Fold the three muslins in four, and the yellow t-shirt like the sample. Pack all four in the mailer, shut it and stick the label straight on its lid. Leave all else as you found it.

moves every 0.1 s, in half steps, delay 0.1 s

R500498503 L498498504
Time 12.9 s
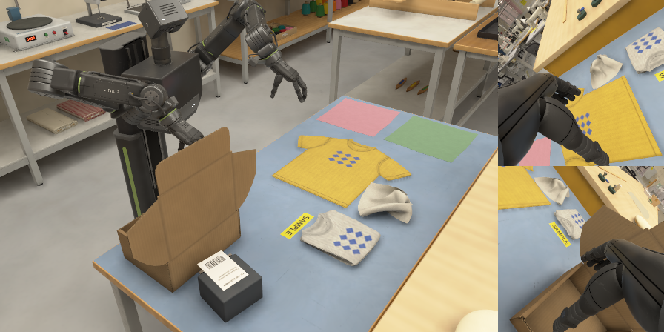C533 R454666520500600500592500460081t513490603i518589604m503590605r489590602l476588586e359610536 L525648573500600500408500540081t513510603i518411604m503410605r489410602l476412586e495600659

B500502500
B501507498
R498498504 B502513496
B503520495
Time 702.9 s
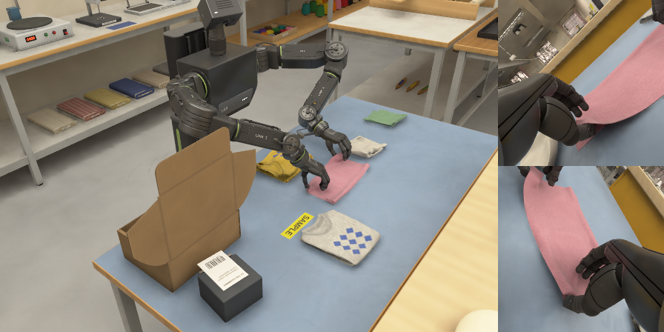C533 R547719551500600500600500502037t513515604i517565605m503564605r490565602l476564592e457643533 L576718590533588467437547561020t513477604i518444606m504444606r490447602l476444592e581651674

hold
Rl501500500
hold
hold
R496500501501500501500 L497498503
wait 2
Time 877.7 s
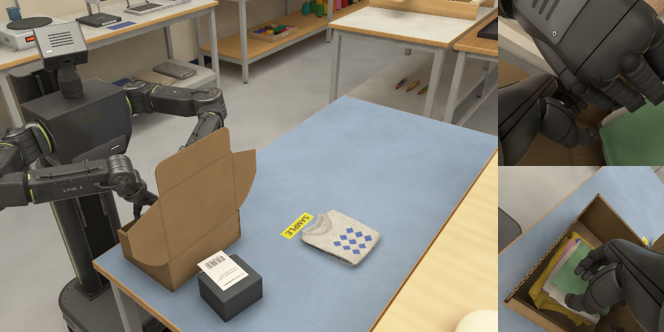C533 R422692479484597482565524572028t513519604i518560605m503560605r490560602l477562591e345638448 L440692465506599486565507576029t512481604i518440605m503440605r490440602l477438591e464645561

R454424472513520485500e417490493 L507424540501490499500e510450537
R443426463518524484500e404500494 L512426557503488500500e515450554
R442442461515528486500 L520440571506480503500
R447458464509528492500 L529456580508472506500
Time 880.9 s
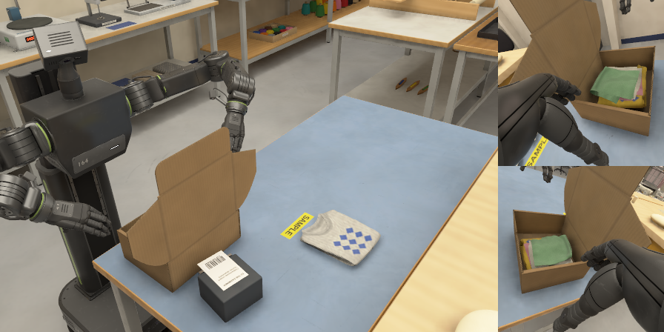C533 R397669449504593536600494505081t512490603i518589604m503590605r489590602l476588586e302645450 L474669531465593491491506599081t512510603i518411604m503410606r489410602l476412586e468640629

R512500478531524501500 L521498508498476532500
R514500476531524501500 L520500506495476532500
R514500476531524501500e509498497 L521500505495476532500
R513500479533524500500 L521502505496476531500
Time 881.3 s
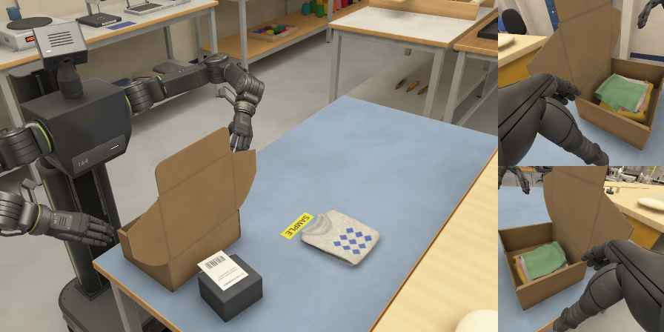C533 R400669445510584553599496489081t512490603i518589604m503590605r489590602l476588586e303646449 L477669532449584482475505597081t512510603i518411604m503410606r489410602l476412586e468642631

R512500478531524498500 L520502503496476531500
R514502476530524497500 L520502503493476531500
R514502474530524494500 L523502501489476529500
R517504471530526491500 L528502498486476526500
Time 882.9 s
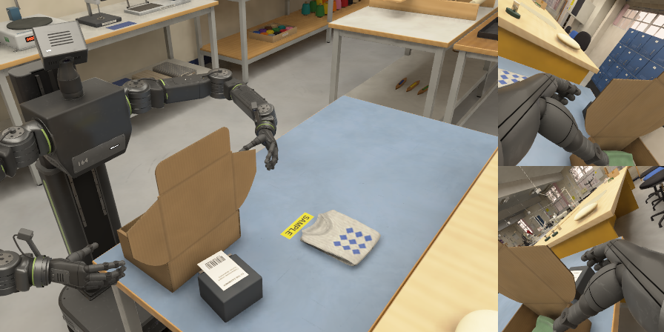C533 R415671427564522574575500434081t512490603i518589604m503590605r489590602l476588586e305658448 L497671521436523427425500566081t512510603i518411604m503410606r489410602l476412586e468658633

R542500545e520530498 L462500453e509526475
R530498543e514518498 L462498465
R519496537e506512500 L467498476
R508498523 L478498488
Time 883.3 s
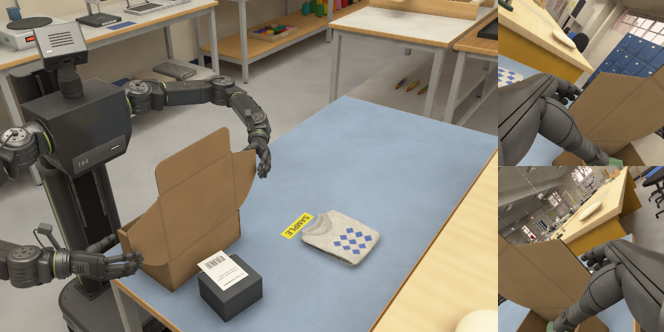C533 R422671433565518574575500434081t512490603i518589604m503590605r489590602l476588586e308663448 L491671514435518426425500566081t512510603i518411604m503410606r489410602l476412586e469663629

R502498511
hold
hold
hold
hold
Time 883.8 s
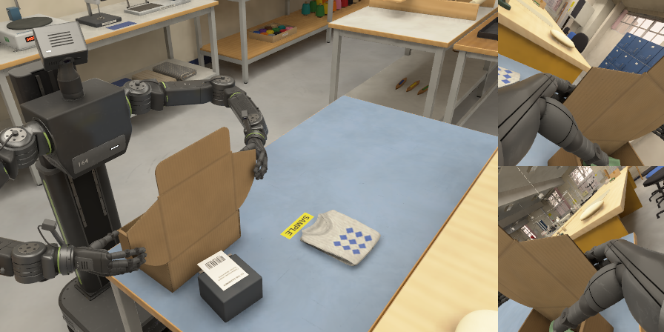C533 R423671436565518574575500434081t512490603i518589604m503590605r489590602l476588586e308664448 L489671512436518426424500566081t512510603i518411604m503410606r489410602l476412586e469663628

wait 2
L496498504499500501500
L491498505e496512507
L487498509
L484498515
L481498518
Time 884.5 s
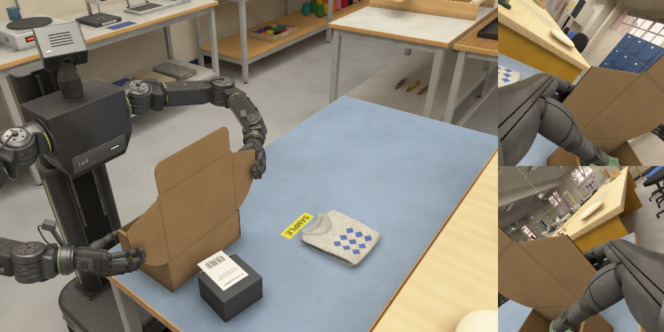C533 R423671436565518574575500434081t512490603i518589604m503590605r489590602l476588586e308664448 L487671513435517426424500565081t512510603i518411604m503410606r489410602l476412586e469664629

L477498519
L475498518e489508521
L475498518
L474500516
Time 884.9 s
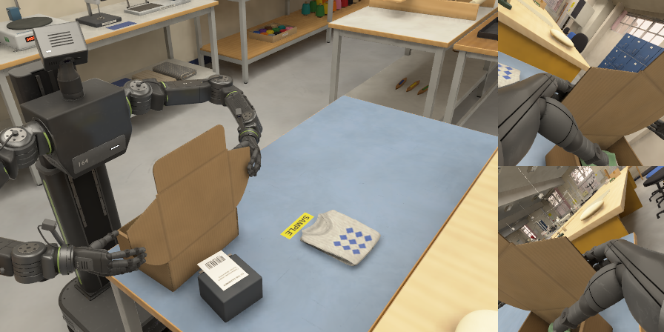C533 R423671436565518574575500434081t512490603i518589604m503590605r489590602l476588586e308664448 L484671516436517425424500565081t512510603i518411604m503410606r489410602l476412586e467664633

L473500515
L473498512
L471498510i499501500
L474498508e494508508
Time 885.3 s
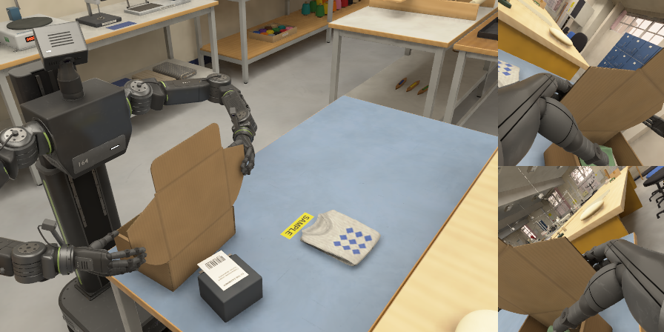C533 R423671436565518574575500434081t512490603i518589604m503590605r489590602l476588586e308664448 L479671518436517425424500565081t512510603i518411604m503410606r489410602l476412586e465664637

L474498505
L479500504
L483500502
L489498502i501502501
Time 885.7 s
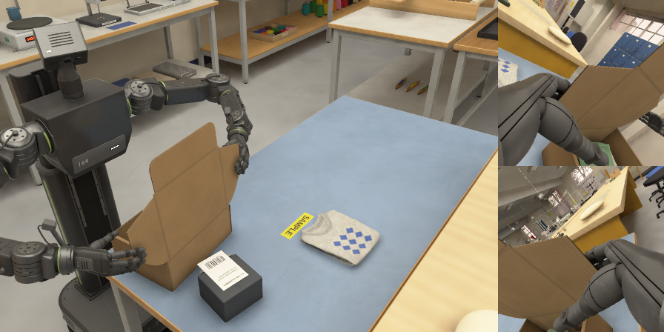C533 R423671436565518574575500434081t512490603i518589604m503590605r489590602l476588586e308664448 L475671519436517426424500565081t512510603i517411604m503410606r489410602l476412586e464665639

Li501503501
Li501504501
Li500504501
Li500503501
Li500503501
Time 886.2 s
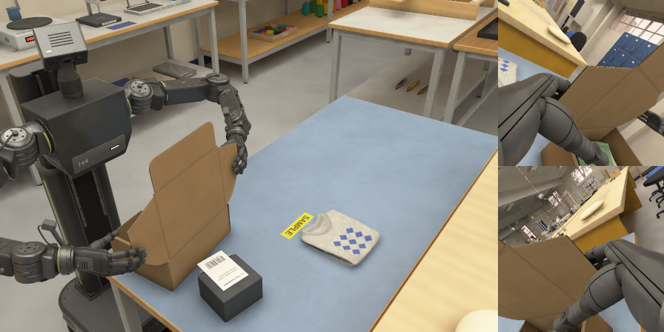C533 R423671436565518574575500434081t512490603i518589604m503590605r489590602l476588586e308664448 L474671519435517426424500566081t512510603i518415605m503410606r489410602l476412586e464664639

Li500503501
hold
hold
hold
Li499501500
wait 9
Li501500500
hold
hold
Li500501500
hold
hold
Li499502500
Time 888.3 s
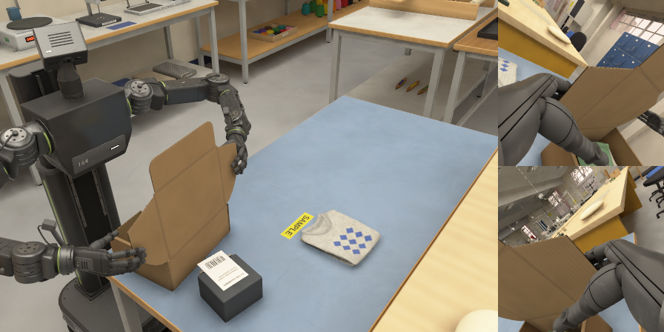C533 R423671436565518574575500434081t512490603i518589604m503590605r489590602l476588586e308664448 L474671519435517426424500566081t512510603i518418606m503410606r489410602l476412586e464664639

Li499502501
Li499503501
hold
Li500502500
Li501500500
hold
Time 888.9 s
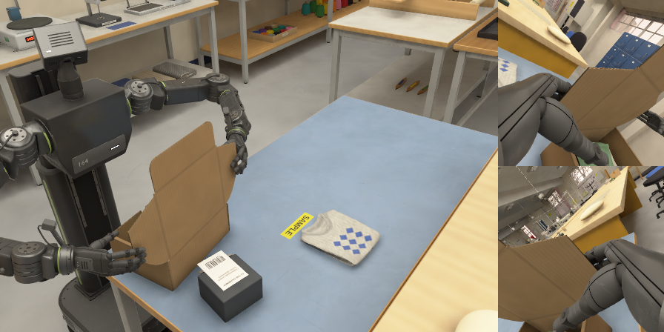C533 R423671436565518574575500434081t512490603i518589604m503590605r489590602l476588586e308664448 L474671519435517426424500566081t512510603i517419606m503410606r489410602l476412586e464664639

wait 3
Li499500500
hold
hold
Li501495499
Li501493498
hold
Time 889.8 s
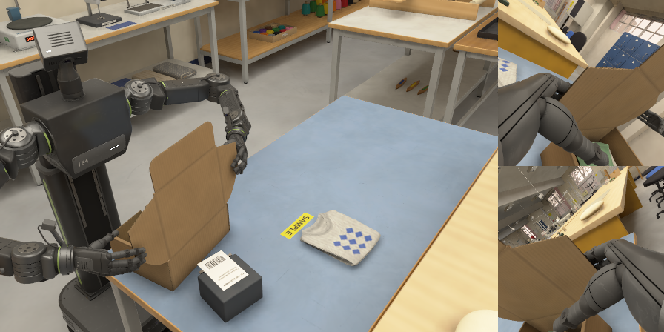C533 R423671436565518574575500434081t512490603i518589604m503590605r489590602l476588586e308664448 L474671519435517426424500566081t512510603i517415605m503410606r489410602l476412586e464664639

Li500497499
hold
hold
R503496500497498503500t500501500i500496501m500498500r500498500l500499501 L501496499503498497500t500495501i500502500m500502499r500502500l500501501
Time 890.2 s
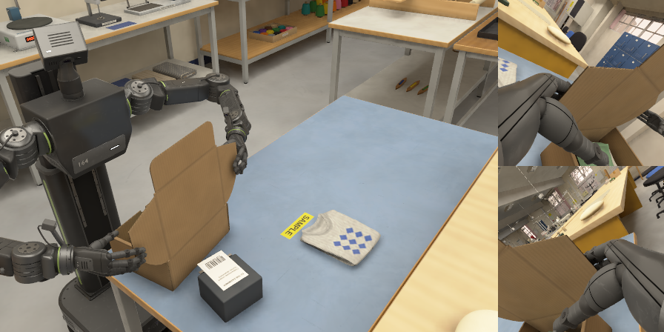C533 R423671436565518574575500434081t512490603i518589604m503590605r489590602l476588586e308664448 L474671519435517426425500566081t512510603i518411604m503410606r489410602l476412586e464664639

R506492497491496505500t500507501i500489501m500493500r500492500l500495503 L506492497506496495500t500488501i500508501m500507499r500507500l500505503
R509486497488494508500t500512501i500485501m500488500r500488500l500491504e517492495 L510488496513494491500t500484501i500513501m500512500r500512500l500509505
R510484496483494511500t500515501i500487500m500488500r500489500l500491504e520496495 L511484495516492488500t500487500i500514500m500513500r500512500l500509504
R511480498480492513500t500512500i500489500m500488500r500488500l500492503e529494492 L514480495519490485500t500490500i500513500m500513500r500512500l501510503
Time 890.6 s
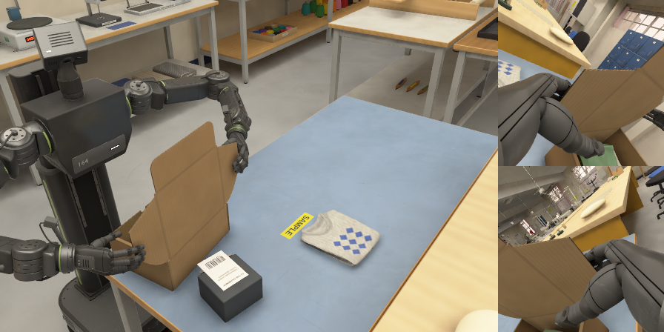C533 R424670436562524575577499436066t513499605i518576605m503580605r490580602l476580589e310663447 L476670518438523425423500564063t512497605i518422605m503420605r489420602l476419589e465662638

R513480496478492515500t500510500i500495500m500489500r500490500l500491502 L514480495519488482500i500505500m500510500r500506500l501509502
R513478496478490515500t500505500i500496500m500495500r500495500 L514478492520488481500i500504500m500505500r500505500l500507501
R513478496477490516500t500501500i500499500m500500499r500497500 L513478491522488482500t500496500m500499500r500504500
R513478499477490516500t500506500i500496500m500499500 L512478492522488482500t501491499i500505500m500499500
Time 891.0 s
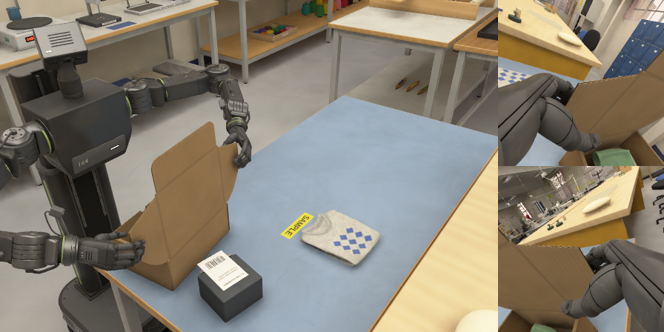C533 R427667435555539574581499441046t512510605i518568605m503569605r490570602l477570592e315661446 L479667517446539425419501559046t512489604i518431605m503431605r489429602l477430592e466654637

R513480499477492516500t500501500i500499500m500498500 L510480493522488482500t500498500i500502500m500501500
R511480500475494515500t500505500i500497500 L507480493523490481500t500503500i500499500m500503500
R510480502475496515500t500498500i500501500 L504480493525494482500i500499500
R507480502474500516500 L504480493525498482500i500499500
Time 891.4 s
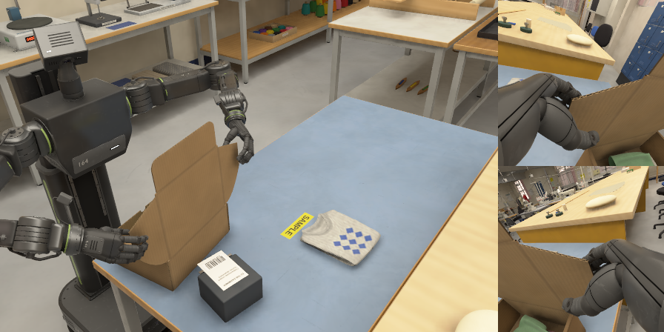C533 R429664434547555570584498445041t512514605i518566605m503568605r490569602l476570592e320657445 L481664515456555429415502553042t513487604i518433605m503432605r489432602l477430592e467650634

R507480502474500516500 L503480494525500482500
R507482504474500516500 L502482493526500484500
R508482503474500516500 L500482492526498484500
R507482504474502516500 L500482492526498484500
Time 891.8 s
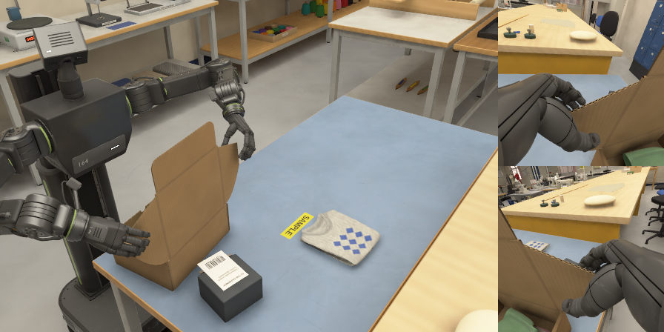C533 R430662434540569560584498446044t512511605i518567605m503568605r490569602l476570592e324651445 L482662514463569438415502553044t513489604i518433605m503432605r489432602l477430592e469646629

R507482504474502516500 L497482491525500485500
R505484506475500515500 L497484494523500484500
R505486506478500515500e520470503 L497486494522500485500
R504488504483500511500 L497488494517500489500
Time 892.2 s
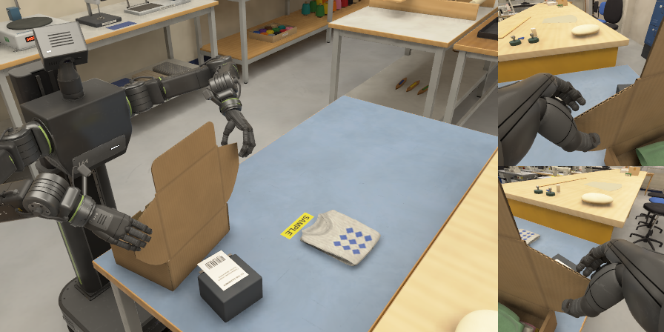C533 R432659434533581548584498446044t512511605i518567605m503568605r490569602l476570592e327646445 L482659513471581450415502553044t513489604i518433605m503432605r489432602l477430592e471642623

R503490503486500508500 L496490496514500492500
R500494503491500505500
R500496503
hold
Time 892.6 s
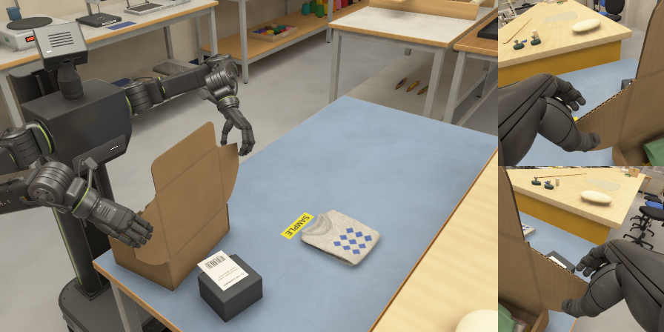C533 R432658434529586541584498446044t512511605i518567605m503568605r490569602l476570592e329643445 L482658512474586457415502553044t513489604i518433605m503432605r489432602l477430592e471639618

hold
Rt500505500i500495500m500495500r500495500l500496500 Lt500495500i500505500m500505500r500505500l500505500
R497498503
Rt500505500i500495500m500495500r500495500l500496500 L497498503499498499500t500495500i500505500m500505500r500505500l500504500
Rt500505500i500495500m500495500r500495500l500496500 Lt500496500i500505500m500505500r500505500l500505500
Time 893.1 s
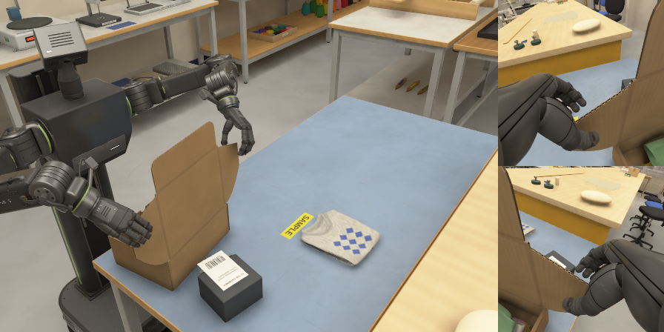C533 R432658434528587541584498445037t512514605i518564605m503564605r490565602l476567592e329642445 L482658512475586457415502553037t513486604i518436605m503436605r489435602l477434592e471639618

R497498503499500499500t500504500i500495500m500495500r500495500l500496500 Lt500496500i500505500m500505500r500505500l500505500
Rt500504500i500495500m500495500r500494500l500496500 L497500503t500496500i500505500m500505500r500505500l500505500
Rt500505500i500495500m500495500r500494500l500496500 L496500504499498499500t500496500i500505500m500505500r500505500l500505500
Rt500505500i500495500m500495500r500494500l501495500 Lt500496500i500505500m500505500r500505500l500505500
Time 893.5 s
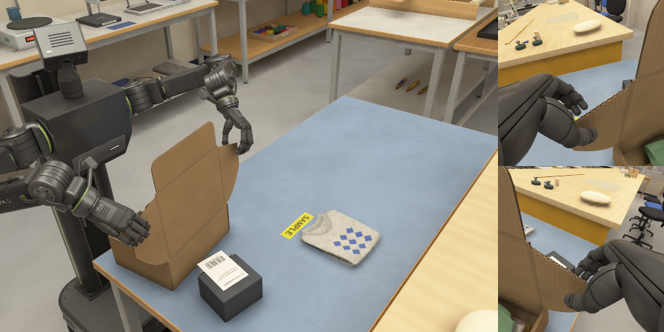C533 R432658434529587541584498445026t513519605i518558605m503558605r490559602l476562592e329643445 L482658513475586456415502552026t513481604i518442605m503442605r489441602l477440592e471639619

Rt500505500i500495500m500495500r500494500l501495500 Lt500496500i500505500m500505500r500505500l500505500
R498498504499498499500t500505500i500495500m500495500r500494500l500495500 L496498501501498499500t500496500i500505500m500505500r500505500l500505500
Rt500505500i500495500m500495500r500494500l500495500 Lt500496500i500505500m500505500r500505500l500506500
R497500503t500505500i500494500m500495500r500494500l500494500 L494498503t500496500i500505500m500505500r500505500l500506500
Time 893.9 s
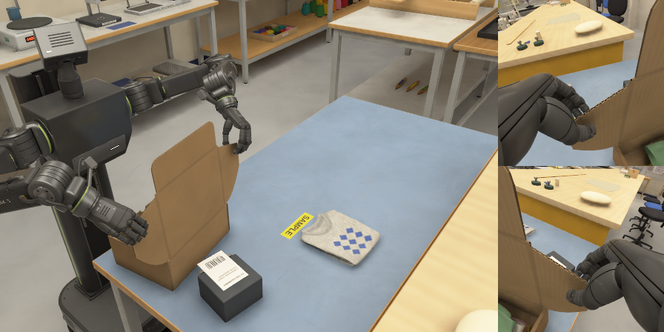C533 R432658434529587541584497446014t513525605i518552605m503552605r490551602l477556592e329643445 L482658513477586455414503551015t513476604i518448605m503448605r489448602l476446592e471639619

Rt500506500i500494500m500495500r500494500l500494500 L496498504499498499500t500495500i500505500m500505500r500505500l501506500
R497498503499500499500t500506500i500494500m500495500r500495500l500494500 Lt500495500i500505500m500505500r500505500l501506500
Rt500506500i500495500m500495500l500494500 L497500503499498499500t500495500i500505500m500505500r500506500
R497498503t500502499i500497499m500499500r500498499l500493500 Lt500495500i500504500
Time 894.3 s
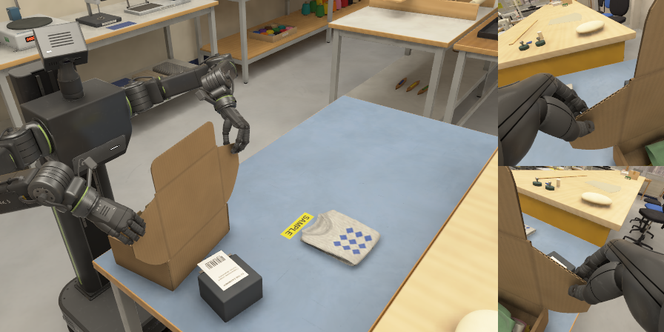C533 R432658434529587540584497446002t513531605i518545606m503546605r489544603l477549592e328643445 L481658513478586455414504550004t513471605i518454606m503455605r489454602l477454592e471639619

Rt501508497i499495498m500499499r500497499l500494500 Lt500498499i500502499m500501499r500504500l500503500
Rt501514494i499493497m500498498 L497500503t500492497i500504498m500501499r500502499l500504500
Rt502517493i499492496m500497498 L497500503500498500500t501487495i499506497m500503498r501503499
Rr501496498 Lt501483493i499505497
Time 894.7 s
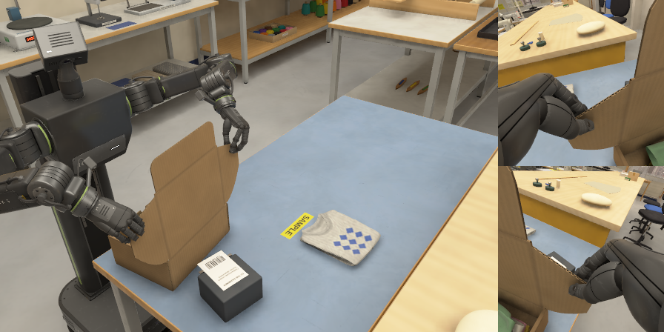C533 R432658435530587540584496446000t513532605i518544606m503544605r489543603l476542592e328643445 L481658513478586455413504550000t513470605i518458605m503457605r489458603l477458592e471639619

Ri499491497l500499499 Lt501484494
Lt501483494i500506498m501504499r500502499l500501499
Rt501515494
R497498503
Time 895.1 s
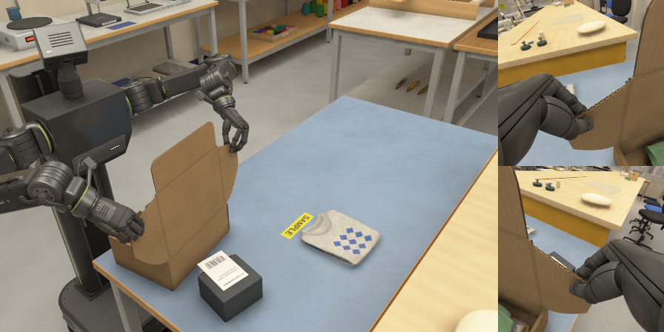C533 R432658435530587540584496446000t513533604i518544606m503544605r489543603l477540591e328643445 L481658513479586455413504549000t513469604i517459605m503458605r490458603l477460592e471639619

R496498504500504500500 L500498500
R496498507500510500500 L504498499500498500500
R494498508500516500500 L509500497500496500500
R493498510501520501500 L510500499500494503500
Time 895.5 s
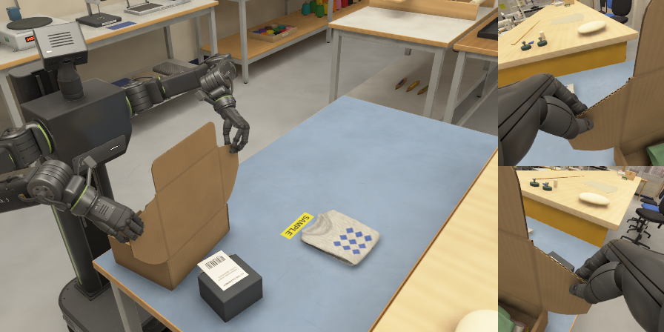C533 R431658435531587539582496443000t512533604i517544606m503544605r489543603l477540591e327643445 L482658513479587455413504549000t513469605i518458605m504458605r489458603l476460591e471639619

R493498512503522500500 L511500498500492503500i499507497m500504498r501503499l502500500
R492498515503524500500 L513500496500490503500
R492498515501526501500 L513500496501490501500
R492500515501526501500 L510500496501492501500
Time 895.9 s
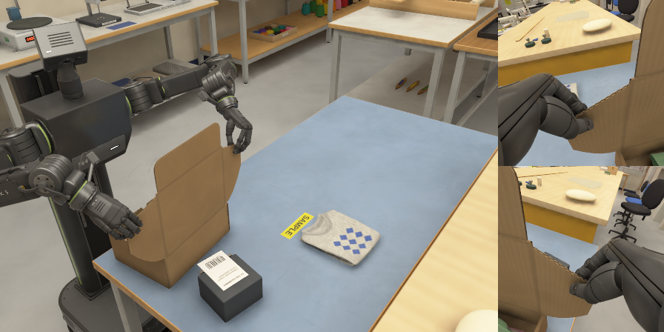C533 R430658437536586535573497432000t512533604i517544606m503544605r489543603l477540591e325642445 L484658512480586454410503544000t513469605i518458605m504458605r490457603l476459592e471638618

R494500514501526501500 L509500497500492500500
R495500515501526501500 L506500497500490503500
R497500517503526503500 L506500497500488503500
R498500518504526502500e506482503 L503500497501484504500
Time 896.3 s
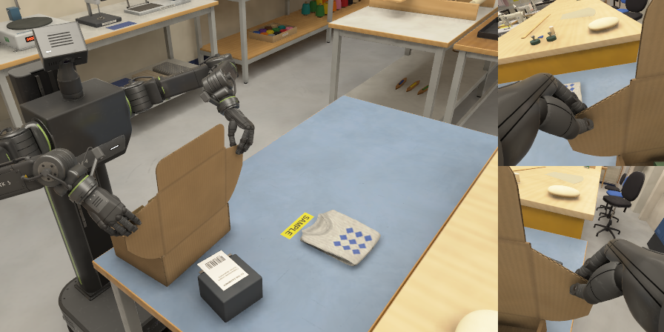C533 R429658438541586530561498421000t512533604i517543606m503544605r489544603l477540591e323640446 L486658511481586453408502540000t513469605i518458605m504458605r490457603l476459592e472638616

R498500518506526503500e508482503 L503500497501484504500
R498498521506526503500 L500500497501482504500
R499500523506526503500 L500500497500482506500t502484494i499506498m500505497r500505497l504501499
R501500521506526503500 L499500499501482507500
